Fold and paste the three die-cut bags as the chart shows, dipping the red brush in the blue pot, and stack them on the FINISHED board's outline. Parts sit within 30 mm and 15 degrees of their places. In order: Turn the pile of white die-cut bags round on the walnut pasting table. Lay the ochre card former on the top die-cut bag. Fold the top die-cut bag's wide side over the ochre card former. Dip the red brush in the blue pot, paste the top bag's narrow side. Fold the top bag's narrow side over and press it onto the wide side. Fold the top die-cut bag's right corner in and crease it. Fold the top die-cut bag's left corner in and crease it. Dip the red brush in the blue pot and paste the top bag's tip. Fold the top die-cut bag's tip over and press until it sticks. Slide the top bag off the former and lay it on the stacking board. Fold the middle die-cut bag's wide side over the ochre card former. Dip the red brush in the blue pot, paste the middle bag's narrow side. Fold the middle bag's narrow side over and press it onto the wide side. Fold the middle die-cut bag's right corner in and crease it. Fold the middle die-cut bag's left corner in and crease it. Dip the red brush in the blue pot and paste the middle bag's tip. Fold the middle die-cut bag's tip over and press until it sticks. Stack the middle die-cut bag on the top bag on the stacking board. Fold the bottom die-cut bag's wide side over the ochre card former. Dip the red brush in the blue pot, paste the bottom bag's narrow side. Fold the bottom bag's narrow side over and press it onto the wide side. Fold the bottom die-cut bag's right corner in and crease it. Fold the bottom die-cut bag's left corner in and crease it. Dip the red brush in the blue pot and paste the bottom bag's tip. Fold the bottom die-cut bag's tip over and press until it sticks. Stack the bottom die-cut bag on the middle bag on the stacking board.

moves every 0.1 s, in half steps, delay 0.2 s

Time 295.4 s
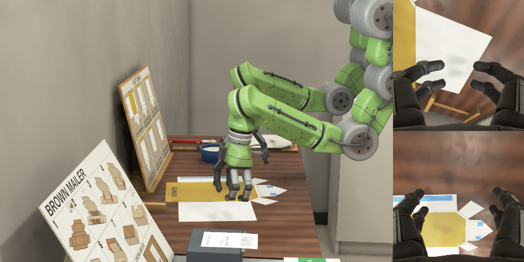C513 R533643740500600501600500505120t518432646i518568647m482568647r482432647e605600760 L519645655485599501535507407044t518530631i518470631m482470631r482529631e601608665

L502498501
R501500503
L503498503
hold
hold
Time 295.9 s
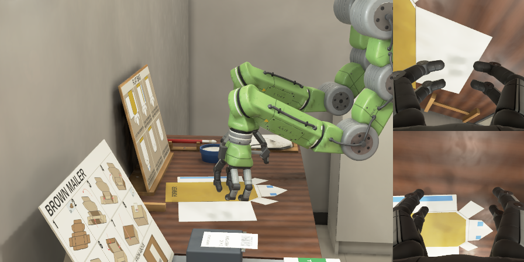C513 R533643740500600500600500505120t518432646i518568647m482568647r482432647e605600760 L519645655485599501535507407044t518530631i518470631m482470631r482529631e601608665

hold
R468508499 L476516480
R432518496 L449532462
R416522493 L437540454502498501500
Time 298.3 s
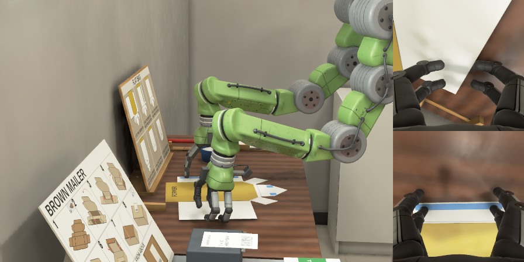C513 R506654738500600500600500506121t518432646i518569646m482569646r482431646e581598756 L506654648479596516535523409045t519531631i518470631m482470631r482530631e592609660

Rr500502500 L499430530496500498500
Rm500496501 L497428540496500498500t500500499
L497432549495500498500
Ri500499501m500496502r500503501 L497438560493500497500
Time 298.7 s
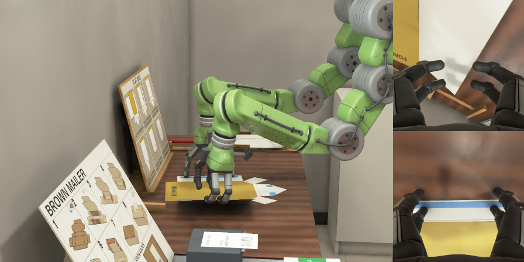C513 R506654738500600500600500506120t518432646i518568646m482569646r482431646e581598756 L506641652478596516535523409043t518529631i518470631m482470631r482530631e590607661

L496446568493502497500
Rm500495502 L495454579495508498500t501500501
L495466588496516498500e480472524
Rr500503501e502504501 L496476591496520498500e486470527
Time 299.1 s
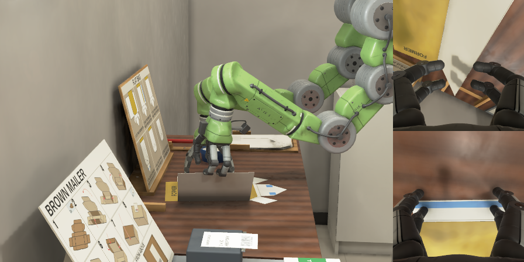C513 R506654738500600500600500506120t518432646i518568646m482569646r482431646e581598756 L505629662480597512535519408044t518530630i518470631m482470631r482530631e586603664

L499486590496522498500
L502502578498518499500
Rm500495501 L500508564500512500500
Rm500494501 L501516555502510501500
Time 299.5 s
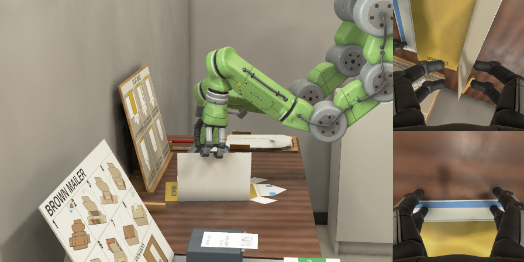C513 R506654738500600500600500506120t518432646i518568647m482569647r482432646e581598756 L504623683483598510523514404044t519530631i518470631m482470631r482530631e583598669

L500518553502510501500
L501524551502512501500
Rr500503501 L500530548502512501500
Rm500495502r500504502 L501534547502510501500
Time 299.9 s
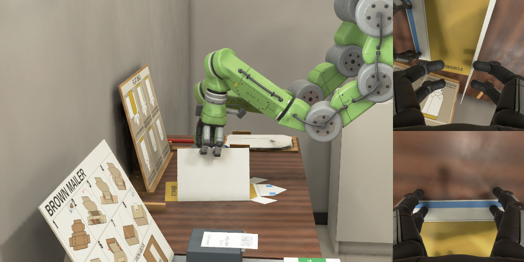C513 R506654738500600500600500506120t518432646i518568647m482568646r482431646e581598756 L504626695484598512514514402044t519530631i518470631m482470631r482530631e582599673

L500538548504510502500
L500556557506506501500
Ri500500501 L498576563509502500500
Ri500500501 L498588548506500501500
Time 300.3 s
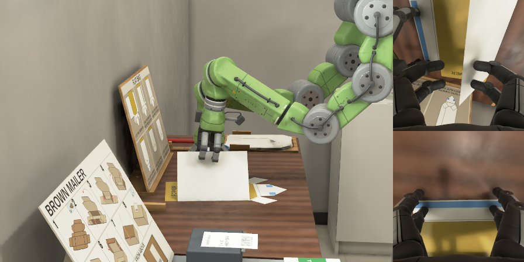C513 R506654738500600500600500506120t518432646i518568647m482568647r482432647e581598756 L504633706485598514506515401044t519530631i518470631m482470631r482530631e582601676

Ri500500499 L500584529
R504506500i500500499 L502554514
hold
hold
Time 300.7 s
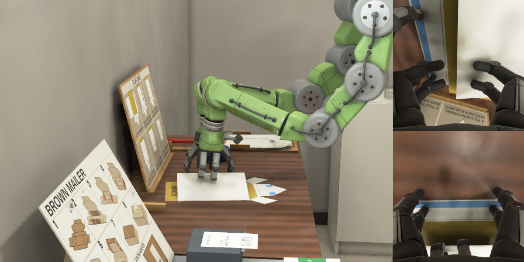C513 R506654738500600500600500506120t518432646i518568647m482568647r482432647e581598756 L504651716486597518505518402044t519530631i518470631m482470631r482530631e583605677

hold
Rr500503500
hold
hold
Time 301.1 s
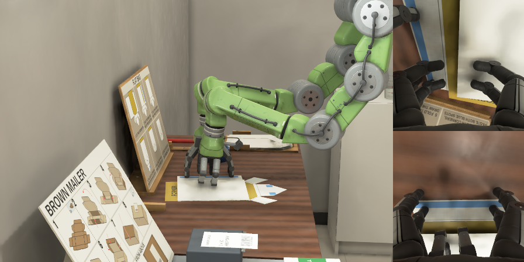C513 R506654738500600499600500506120t518432646i518568646m482568647r482432647e581598756 L504653717485597518505519402044t519530631i518470631m482470631r482530631e584605677

L501498498
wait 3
R504510500 L524502476
R504512500 L548504452
Rm500495501r500502501 L560506439501500503500
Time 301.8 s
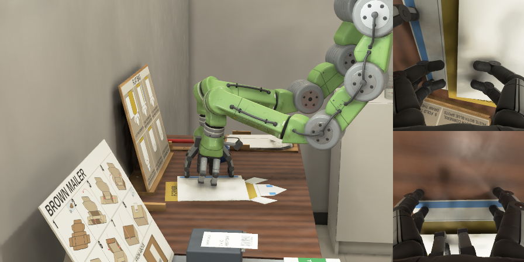C513 R506654738500600499600500506120t518432646i518568646m482568647r482432646e581598756 L504653716485597518505519402044t519530631i518470631m482470631r482530631e584605677

L558504440
Rm500495501 L558506440
R504512500 L557506442
L559506443
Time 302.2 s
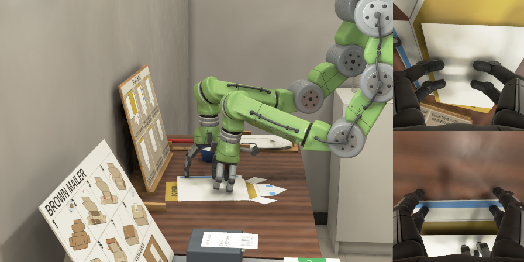C513 R506654738500600499600500506120t518432646i518568646m482568646r482432646e581598756 L516654704483597519505520402044t519530631i518470631m482470631r482530631e597609671

Rr500502501 L555504446
L533510466
Ri500499501m500495502 L512516488
Rm500495502 L501512498497500501500
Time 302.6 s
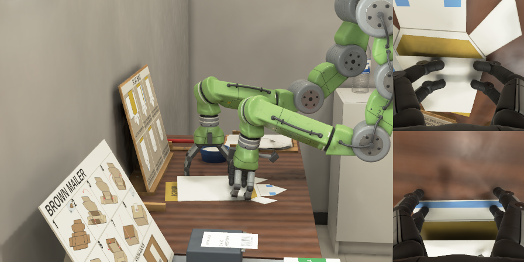C513 R506654738500600499600500506120t518432646i518568646m482568646r482432646e581598756 L528655692484597519505520402044t519530631i518470631m482470631r482530631e611610666

Rr500502501 L497510501
L478508501t499503502
Rm500495502 L456506500
Rr500502501 L442506498t499504504
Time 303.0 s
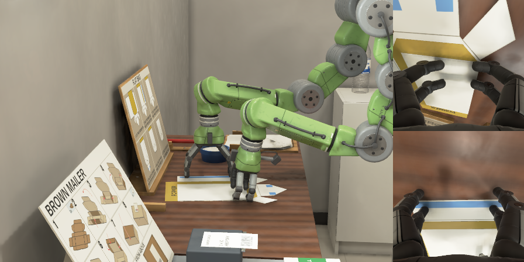C513 R506654738500600499600500506120t518432646i518568647m482568646r482432647e581598756 L528656691483597517505518402041t519528628i518470631m482470631r482530631e613610666

L440506497
L442506498502500501500t500505504
L444506499t500505505
R504514500 L442506498t500506505
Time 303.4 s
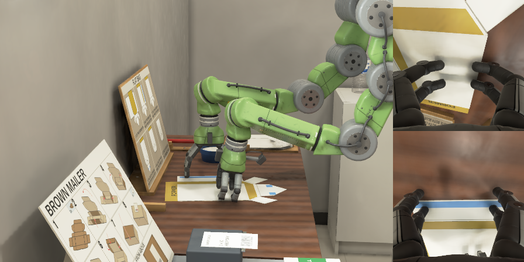C513 R506654738500600499600500506120t518432646i518568647m482568647r482432647e581598756 L517656691484597517505518402042t518528629i518470631m482470631r482530631e603610668

L442508498
L443508496t500506504
L443508496
L440508497t500506504
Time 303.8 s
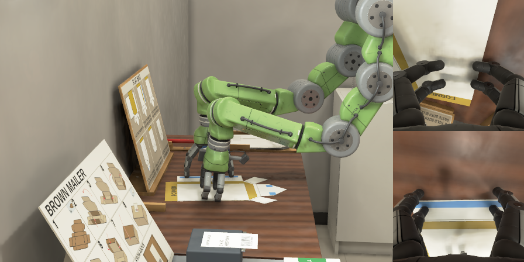C513 R506654738500600499600500506120t518432646i518568647m482568647r482432647e581598756 L505656690484597517506519402042t518529630i518470631m482470631r482530631e591608669

L442510498
Ri500500499 L443510496
Rm500496501 L443510496
L442510498
